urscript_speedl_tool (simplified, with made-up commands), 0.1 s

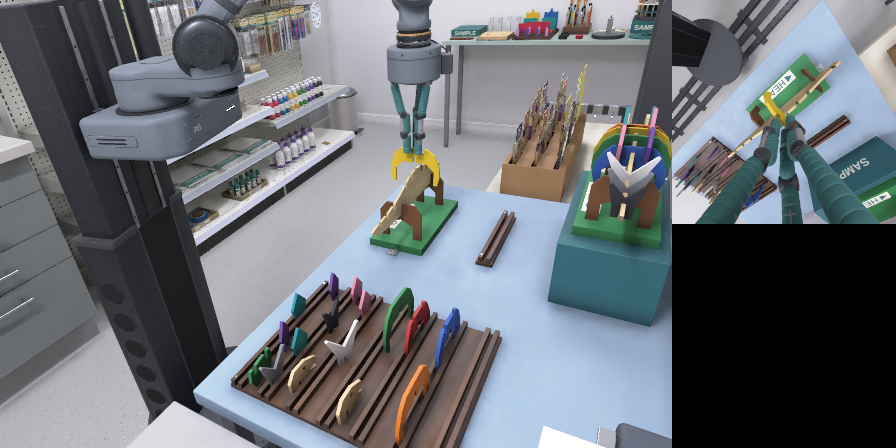R 129 353 914, -1 100 -1, 51 1 86, 11. Base. Camera 1342, -5 49 87, 100 9 0

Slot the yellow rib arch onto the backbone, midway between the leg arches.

speedl(in_tool([0.006, 0.000, 0.007, 0.00, 0.00, 0.00]), a=5)
rq_move(255)
set_base([0.000, 0.000, 0.00])
